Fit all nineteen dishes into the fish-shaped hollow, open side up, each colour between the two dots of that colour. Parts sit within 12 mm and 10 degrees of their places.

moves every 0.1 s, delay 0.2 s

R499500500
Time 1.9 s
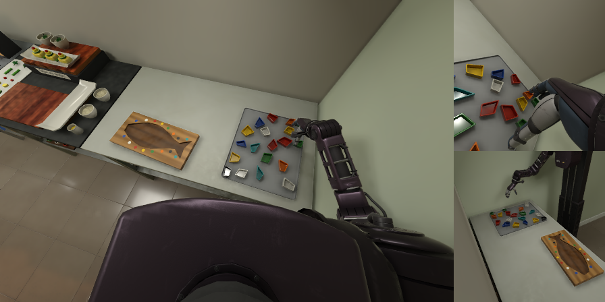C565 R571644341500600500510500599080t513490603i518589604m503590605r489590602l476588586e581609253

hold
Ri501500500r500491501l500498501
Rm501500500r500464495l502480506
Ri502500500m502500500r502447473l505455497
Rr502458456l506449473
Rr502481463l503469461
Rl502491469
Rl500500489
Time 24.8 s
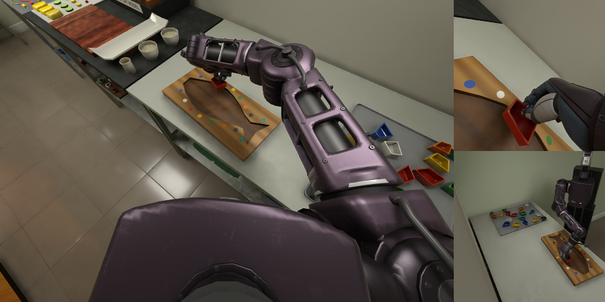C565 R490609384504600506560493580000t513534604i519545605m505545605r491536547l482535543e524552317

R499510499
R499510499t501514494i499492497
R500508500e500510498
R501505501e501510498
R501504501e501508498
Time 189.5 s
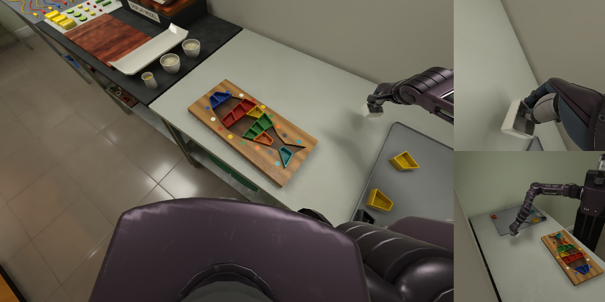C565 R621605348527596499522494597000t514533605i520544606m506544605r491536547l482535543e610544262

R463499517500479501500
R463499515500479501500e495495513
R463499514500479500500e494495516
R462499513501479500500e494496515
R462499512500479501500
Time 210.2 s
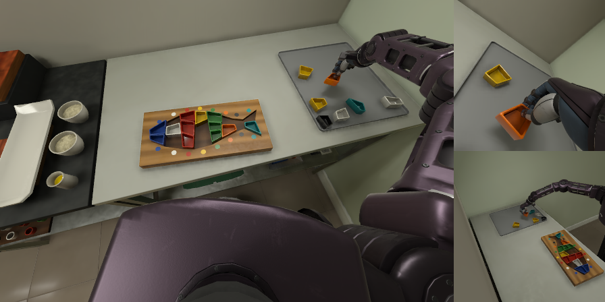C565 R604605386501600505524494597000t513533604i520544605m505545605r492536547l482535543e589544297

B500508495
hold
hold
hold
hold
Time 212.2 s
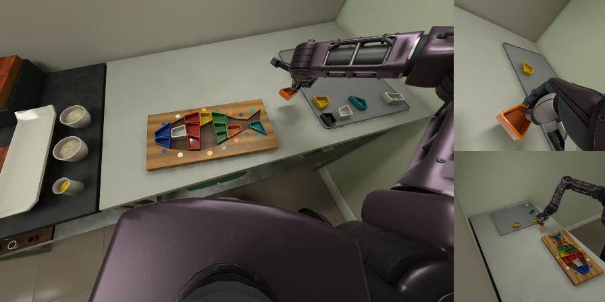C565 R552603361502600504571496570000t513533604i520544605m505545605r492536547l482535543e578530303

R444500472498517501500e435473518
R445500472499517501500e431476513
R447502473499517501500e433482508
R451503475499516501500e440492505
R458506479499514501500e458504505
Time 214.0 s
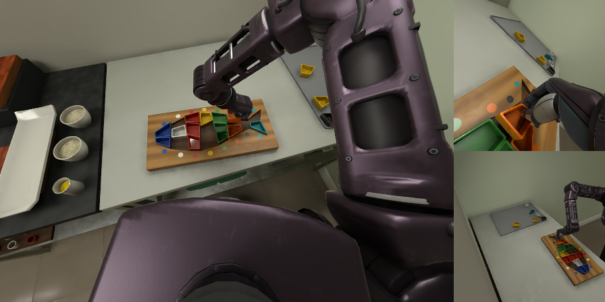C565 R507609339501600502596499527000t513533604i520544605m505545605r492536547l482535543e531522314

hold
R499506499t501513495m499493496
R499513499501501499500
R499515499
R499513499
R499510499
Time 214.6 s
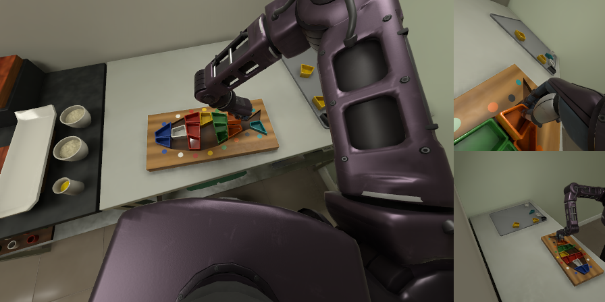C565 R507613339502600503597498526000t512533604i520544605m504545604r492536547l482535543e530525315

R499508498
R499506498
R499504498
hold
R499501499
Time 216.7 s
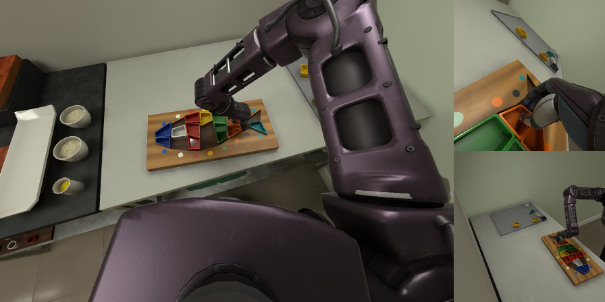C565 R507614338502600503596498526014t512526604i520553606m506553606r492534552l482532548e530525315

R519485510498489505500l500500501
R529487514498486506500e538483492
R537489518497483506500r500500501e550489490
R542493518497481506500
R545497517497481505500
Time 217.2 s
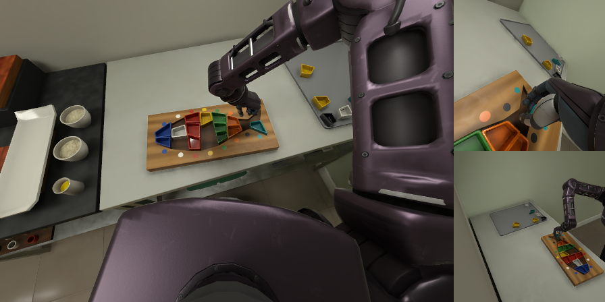C565 R516607343493600499590506543014t512526604i520553606m506553606r492534554l482532550e548518312

R547498515497480504500e555506483
R547498513497479502500e560516479
R547499510498479501500e561526476
R548500508499480500500e558530472
R548500506501480500500e549525469
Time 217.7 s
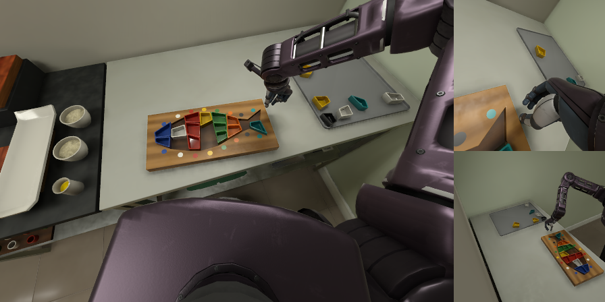C565 R539605351488599489569516570014t512526604i520553606m506553606r492534555l482532550e577523302

R549500504502480499500e544525466
R548499501503479498500e540524463
R548499498504480497500e535520461
R548500496505480497500
R547502494506480497500
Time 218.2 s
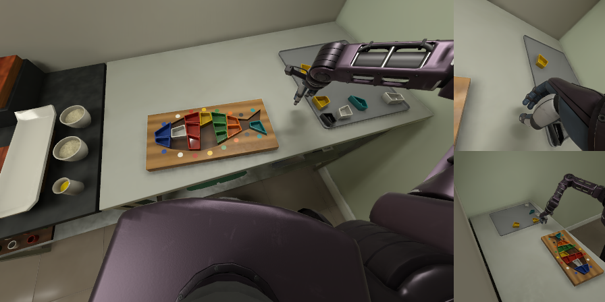C565 R564605353493599488541514590014t512526604i520553606m506553606r492534555l482532550e598536285

R543504492507481498500
R539507491507483498500
R533508491507485498500e514516469
R526510493507488499500e510514475
R518510494506491499500
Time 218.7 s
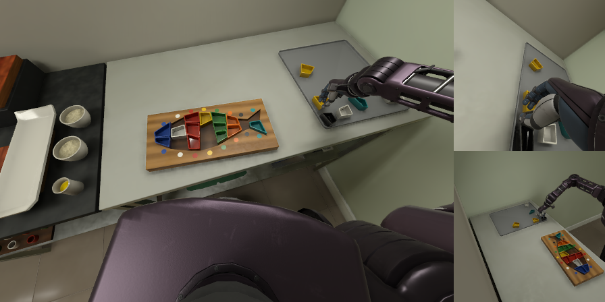C565 R587607351500600498510502599014t512526604i520553606m506553606r492534555l482532550e608542267

R510510496504493500500
R504507498502496500500
hold
R499501500
hold
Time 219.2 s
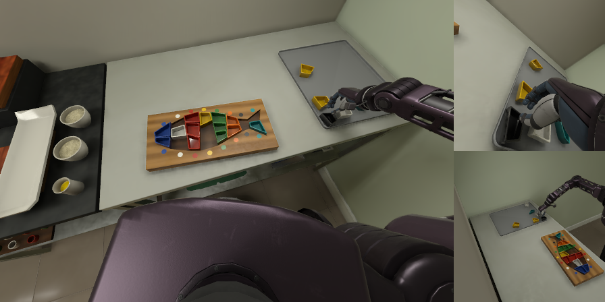C565 R594612349500600505497495600014t512526604i520553606m506553606r492534555l482532550e610545263

hold
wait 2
R498499499
R497499500
hold
hold
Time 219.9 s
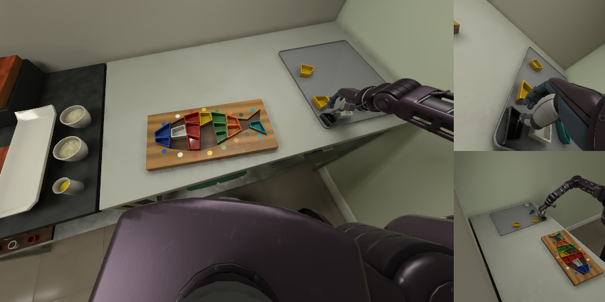C565 R594612349500600505497495600014t512526604i520553606m506553606r492534555l482532550e610545263

R499500499
hold
R499501499
R498506500
R498511500
R498514500
R499513500t500505500i500494500m500494500
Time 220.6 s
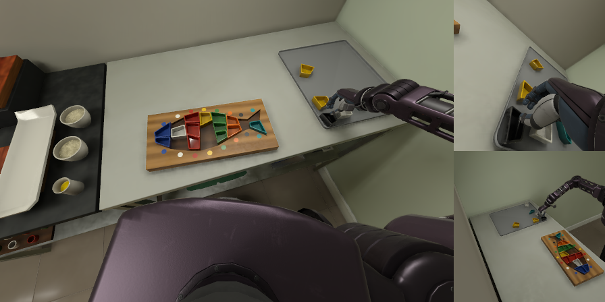C565 R593613349500600505497495600014t512526604i520553606m506553606r492534555l482532550e610546263

R499509500
R499505499t500505500i500494499m500494499
R499502499t500504500i500493499m500494499
Rt500504500m500495500
Rt500502500i500497500m500498500
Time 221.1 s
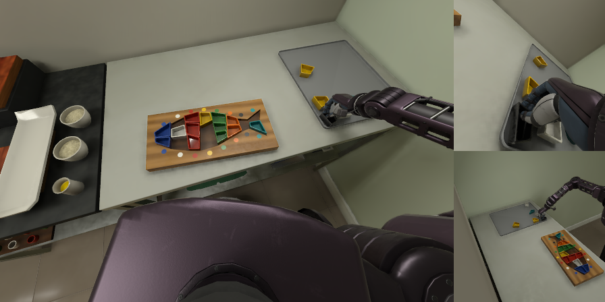C565 R593619349500600505497495600003t512531604i520546605m506546605r492534555l482532550e610548265

R499499499t501506498i499499499m499498498
R499495499t502512496i498496498m499496497r500500498l500501498
R499489499t502515494i498494497m499494496l501500498
R499481500r500500498l501500498
R498476500i498492497m499493497r500500498l501500498
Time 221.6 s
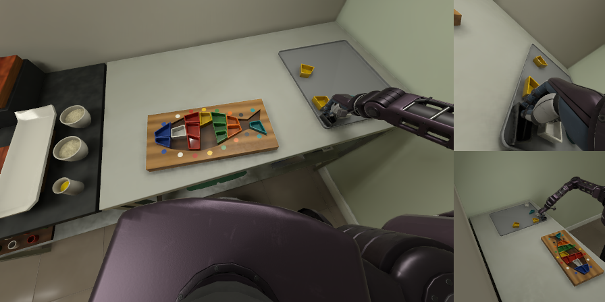C565 R593618349500600505497495600000t512533604i520545605m505545605r492534554l482533549e610547264

R498478500r500500498l500500498
R499482499r499500498l500500498
R499490499
Rr500500498l500500498
R499499500
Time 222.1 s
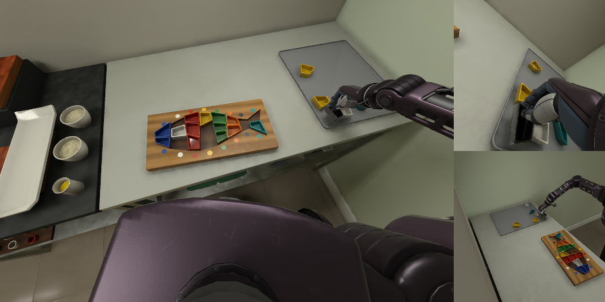C565 R593608349500600505497495600000t512533604i519544605m504544605r492534551l482533546e610545262

hold
Rt501514495r500501498l500501499
hold
R497499499
R491495499
R482491499
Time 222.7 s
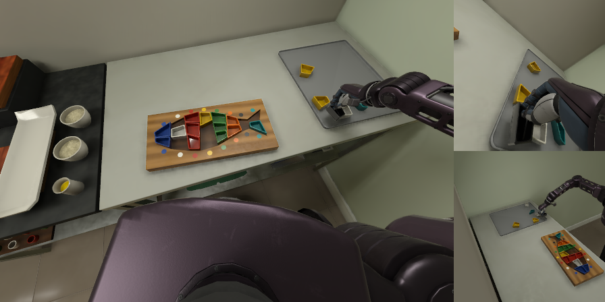C565 R593608349500600505497495600000t512533604i519544605m504544605r492535548l482534543e610545262

R469489498i499493497r499501499l500501499e498493505
R458491496500501500500
R448494495
R441497495
R438499495500501500500
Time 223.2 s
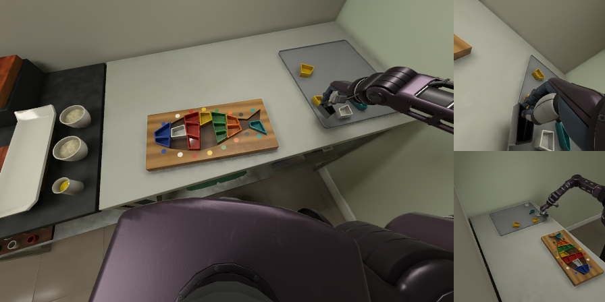C565 R577604348500600505498495600000t512533604i520544605m504544605r491536547l482535542e609543265

R438499495e485497534
R438500495500501501500e479496539
R438500495500502501500
R438500494499502501500
R438499494
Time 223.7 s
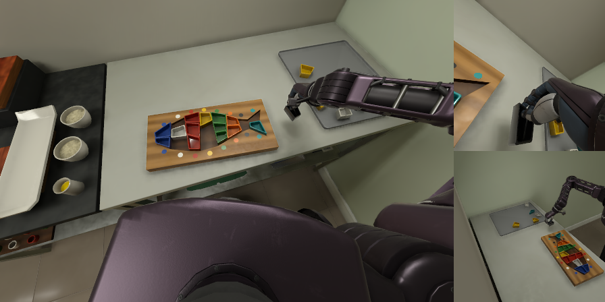C565 R546604345500600505500495600000t512533604i520544605m504544605r491536547l482535542e601541283

R442502495500501501500e461500541
R446503495500502501500e456490539
R455504496e458483532
R464505496500501500500e461483525
R475507497e470489517
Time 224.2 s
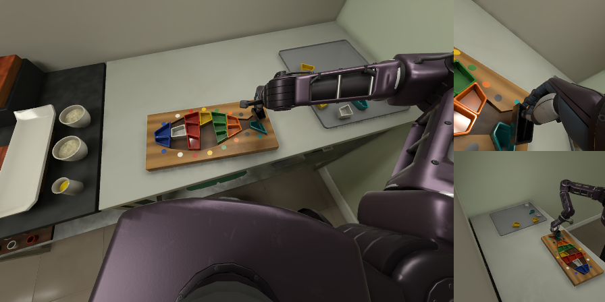C565 R520604343499600505503495600000t512533604i520544605m504544605r491536547l482535542e585540300

R484507498500501500500e479495511
R492505499e491499505
hold
hold
R499499499
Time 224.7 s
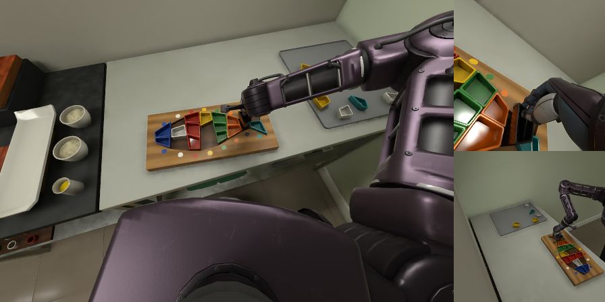C565 R511608342499600505504495600000t512533604i520544605m504544605r491536547l482535542e572536309

hold
R499500500499502500500
R499503500498504500500
R499506500497505500500
R499509500
R499511499
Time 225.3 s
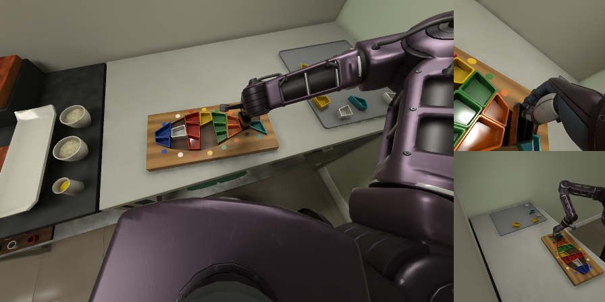C565 R511609342499600502509498600000t512533604i520544605m504544605r491536547l482535542e571537309

R499512499
R498510499
R498509499
R498506499
R498504499
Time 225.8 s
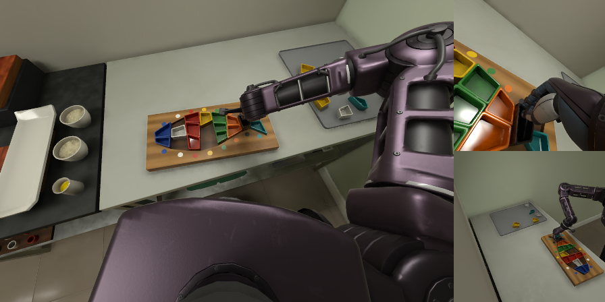C565 R511615342499600502509499600000t512533604i520544605m504544605r491536547l482535542e570541310

R499503499
Rt500514494
hold
R499500500
hold
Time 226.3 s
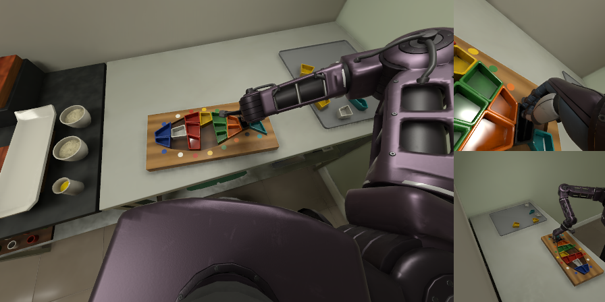C565 R511616342499600502509498600000t511533604i520543605m504544605r491536547l482535542e570542310

hold
Rt501511496i499495498m500495498
Rt500504499i500498499m500498499
Rt500499500i500501500m500501500
Rt500497500i500503500m500504500
Rt500496500i500505500m500506500
Rt501494500i500509500m500508500r500500503l500499501
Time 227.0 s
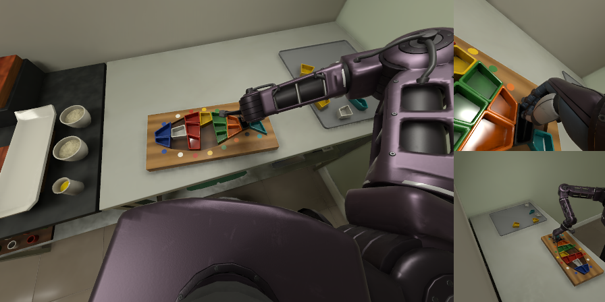C565 R511616342499600502509498600001t511531605i520544605m504545605r491536547l482535542e570542310

Rt501497500i500507500r500499503l500499504
Rm501503501r501497504
R499498499r500499505l501499505
R499492499e498490500
R500484499l501500503e500486498
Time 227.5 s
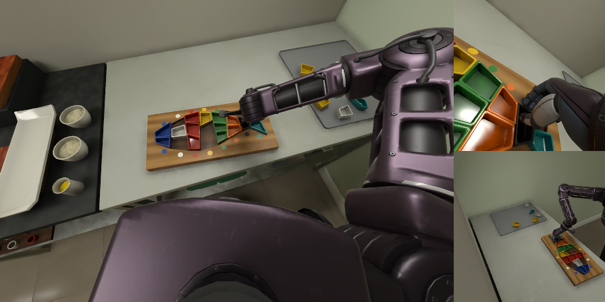C565 R511616342499600502509498600014t512526604i520553605m505552605r492534551l481534546e570542310

R504481500r500500502
R512482501500499500500l500500501
R524484503501497500500
R536487504500496499500
R547491506500495499500e541490469
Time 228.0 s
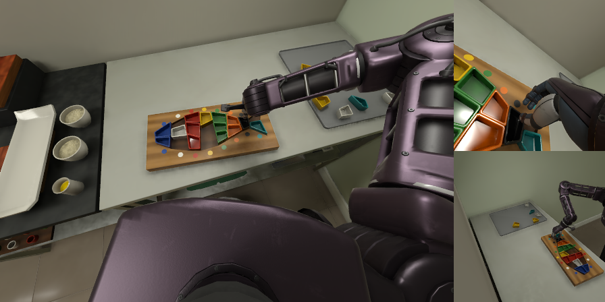C565 R515609343499600502508498600014t512526604i520553605m505553606r491534555l482533550e576535306

R553494507500495500500e542494464
R556497507501494500500e543503459
R557498507501494500500e539510458
R558499507501493499500e535513457
R557499508501492499500e529515460
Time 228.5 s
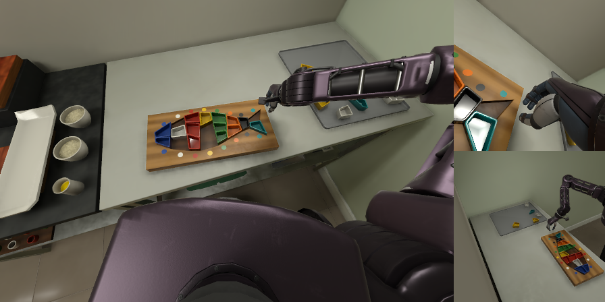C565 R540605346499600502499498600014t512526604i520553605m505553606r491534555l482533550e596535288

R556500508501492499500e525515461
R557500508501491500500
R558500508501491499500e513508473
R558499508501490499500e509508480
R557500507501490499500
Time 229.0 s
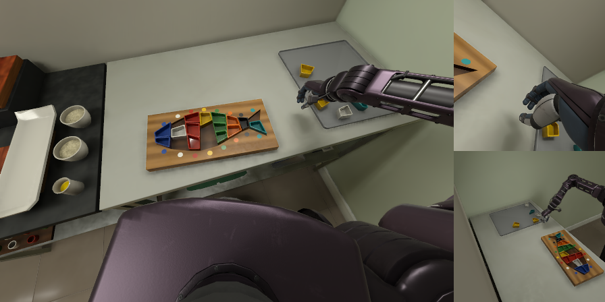C565 R569605350498600503485496599014t512526604i520553605m505553606r491534555l482533550e607541271

R557500508501489499500
R553503507501489499500
R548506506501489500500
R539510505501491500500
R530512504501492499500
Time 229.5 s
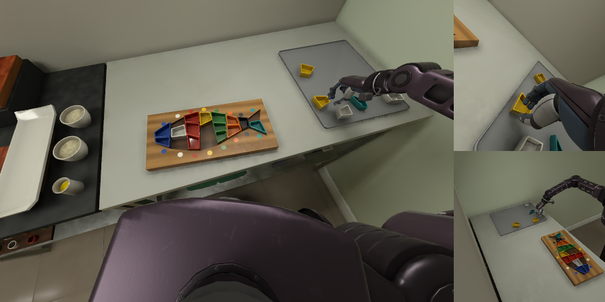C565 R598606354498600504468495595014t512526604i520553605m505553606r491534555l482533550e608546268

R519512503501494499500
R510511501500496499500
R504506500
hold
hold
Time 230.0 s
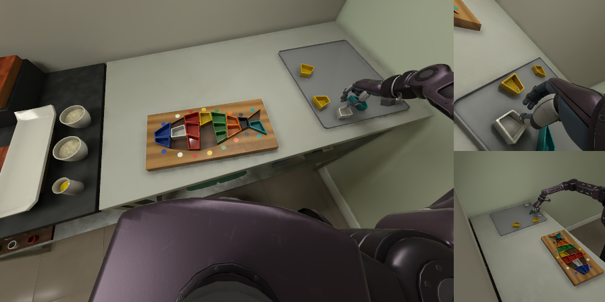C565 R610612356498600505458495591014t512526604i520553605m505553606r491534555l482533550e606551272

hold
R499506500
R499512500
R499515500
R499513500t500505500i500497500m500494499
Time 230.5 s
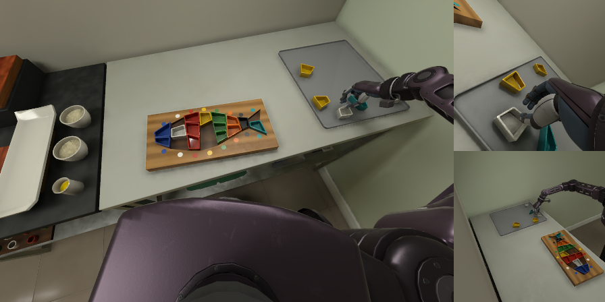C565 R610615356498600505458495591014t512526604i520553605m505553606r491534555l482533550e606553273

R499508500
R499505499t500505500i500497501m500494500
Rt500505500i500497500m500495500
R498500499t500504500i500495500m500495500
Rt501500500i500495500m500499500
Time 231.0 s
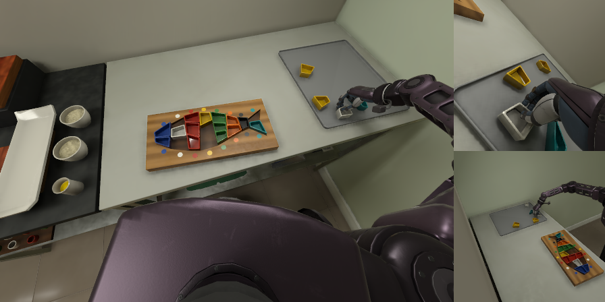C565 R610619356498600505458495591003t512532605i520549605m506546605r491534555l482533550e605555274

R499498499t500499500i500495500
R499494499t501507498i499499499m499497499
R499489499t501514495i499498498m499494497r500500498l500500498
R499482499t502518493i499497498m499492496l501500498
R499477499t501516494i499494498r500500497e503488498
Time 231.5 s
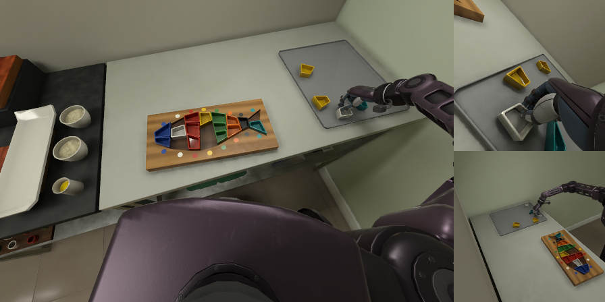C565 R610617356498600505458495591000t513533605i520546605m505544606r491534555l482533550e606554273

R499477499i499493497l501501498e502486496
R499482500t501514495r500500498
R498489500m500492496r500500498l500500498
hold
Rt500514494r500500498l500500498
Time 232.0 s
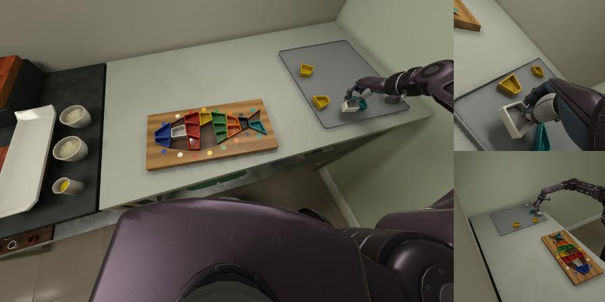C565 R610608356498600505458495591000t513534604i520546605m505544605r492534551l482534546e607549272

hold
Ri498495498r500501498l500501498
R495497499
R488492498500499500500
R477489497i499494498r500501498l500501499
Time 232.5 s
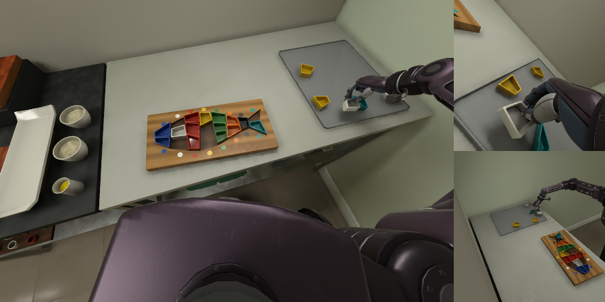C565 R609608356498600505458495591000t513534604i519546605m506544605r492535549l482534544e607549272

R466490496500498500500
R455492495500497500500
R447495494500497499500
R443497494500497499500e499491502
R440499494500497500500e497489506
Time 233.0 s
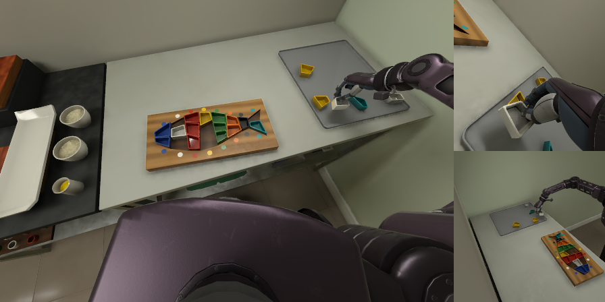C565 R592604355499600505455495589000t513534604i519547605m506544605r492535547l482535543e608545269

R441499494499497500500e495488510
R440499493499497500500
R441499493500497500500
R441500494500497501500
R441500494500497500500
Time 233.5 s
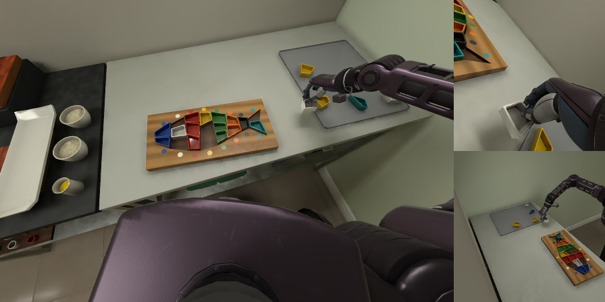C565 R562604352499600504450496587000t513534604i519546605m506544605r492535547l482535543e605540275

R440500493499497500500e483495528
R440499493e479495530
R441499494500498500500e478499530
R440500494500497500500e474503532
R440499494500497500500t499514495r500501500e470503533
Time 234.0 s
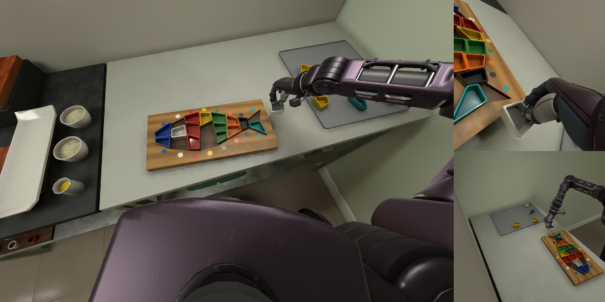C565 R533604349500600504446497584000t513534604i519546605m506544605r492535547l482535543e596538289

R441500494500497500500e467503532
R441500493500497500500
R442499494500497500500
R442499494500497500500
R441499494500497500500e455503525
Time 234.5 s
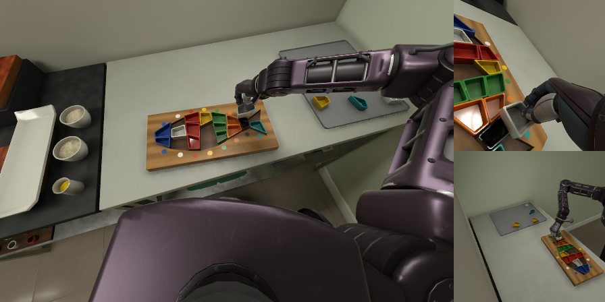C565 R503604346500600503441497581000t512534605i519546605m506544606r492536547l482535543e579540305

R441500493500497500500e452500522
R441499493500497499500
R442499493500497499500
R443500494500497500500
R447502494500497500500
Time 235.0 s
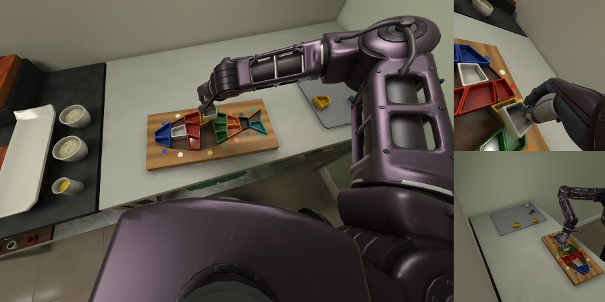C565 R474603343501600503437498578000t512534605i519546605m506544606r492536547l482535543e553541316

R453504494
R461505495501498500500
R471507496e475517501
R481508497500499500500e485521499
R490506499500499500500e493516500
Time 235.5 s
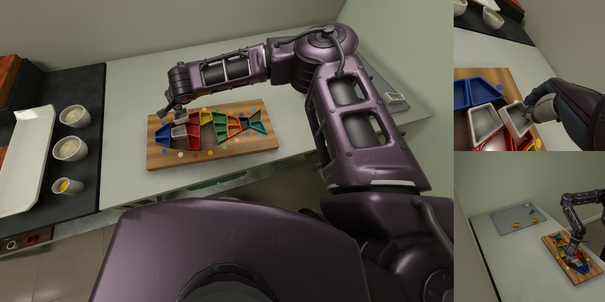C565 R452606341501600503434499575000t512534605i519546605m506544606r492536547l482535543e534546318

R496503499
hold
hold
hold
hold
